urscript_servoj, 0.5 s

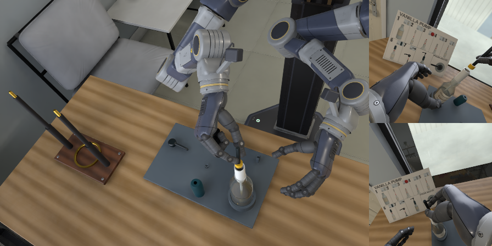R joints 24 57 -48 113 32 -86 89, 530 -18 281, 26 72 -64, 94 -34 0, 0, tips 15 37 124, 16 57 125, 6 44 67, -10 41 60, -22 40 54. L joints -86 57 105 128 5 -67 2, 478 70 162, 46 -73 -50, -85 -53 0, 76, tips 15 -1 124, 21 -92 126, 4 -93 125, -12 -93 122, -28 -94 108. Torso joints 552. Base. Camera 773 108 842, -40 -39 -83, -46 87 -19
servoj([0.4190, 0.9932, -0.8303, 1.9741, 0.5615, -1.4956, 1.5515]) # right
rq_move(255) # right
set_thumb([0.015, 0.037, 0.124]) # right
set_index([0.016, 0.057, 0.125]) # right
set_middle([0.006, 0.044, 0.067]) # right
set_ring([-0.010, 0.041, 0.060]) # right
set_little([-0.022, 0.040, 0.054]) # right
servoj([-1.5010, 0.9975, 1.8366, 2.2305, 0.0818, -1.1750, 0.0409]) # left
rq_move(52) # left
set_thumb([0.015, -0.001, 0.124]) # left
set_index([0.021, -0.092, 0.126]) # left
set_middle([0.004, -0.093, 0.125]) # left
set_ring([-0.012, -0.093, 0.122]) # left
set_little([-0.028, -0.094, 0.108]) # left
set_torso([0.552])
set_base([0.000, 0.000, 0.0000])

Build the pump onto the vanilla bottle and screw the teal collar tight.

servoj([0.4216, 0.9757, -0.8331, 1.9641, 0.5708, -1.4997, 1.5469]) # right
set_thumb([0.016, 0.042, 0.123]) # right
set_index([0.017, 0.052, 0.124]) # right
set_ring([-0.010, 0.041, 0.059]) # right
set_little([-0.021, 0.040, 0.054]) # right
rq_move(53) # left
set_index([0.021, -0.092, 0.125]) # left
set_ring([-0.013, -0.093, 0.122]) # left
set_little([-0.027, -0.094, 0.107]) # left
